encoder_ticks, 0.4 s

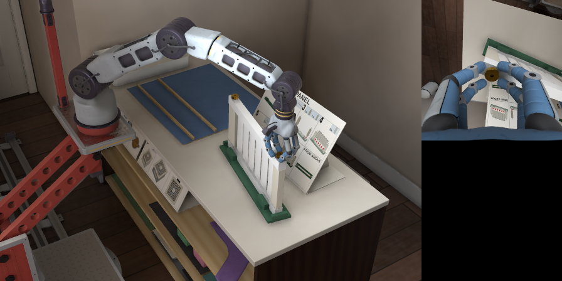R joints 57 52 57 0 72 -160, 637 -606 268, 0 1 -100, -23 97 1, 20, tips 19 -18 146, 18 18 146, -18 18 146, -18 -18 146. Torso joints 494. Base. Camera -318 -1787 1404, 41 70 -58, 86 -51 0
2691,2642,2692,2048,2863,232,20,19,-18,146,18,18,146,-18,18,146,-18,-18,146,494,0,0,2048

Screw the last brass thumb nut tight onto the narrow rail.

2691,2641,2694,2047,2861,143,20,19,-18,146,18,18,146,-18,18,146,-18,-19,146,494,0,0,2048
